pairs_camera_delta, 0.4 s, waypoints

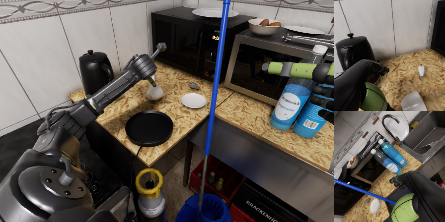R 193 -50 257, -32 -33 89, 92 12 38, 96, tips 15 -12 123, 21 106 124, 4 106 125, -13 107 122, -28 104 102. L -99 -145 780, 21 32 92, 75 55 -36, 96, tips 15 12 123, 21 -106 124, 4 -106 125, -13 -107 122, -28 -104 102. Camera 527, 0 -78 -63

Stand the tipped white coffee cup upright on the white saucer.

R: position x=+0 y=+0 z=+0 rotation rx=+0.1 ry=+0.0 rz=+0.0 | L: position x=+38 y=+47 z=+97 rotation rx=+0.0 ry=+0.4 rz=+0.5
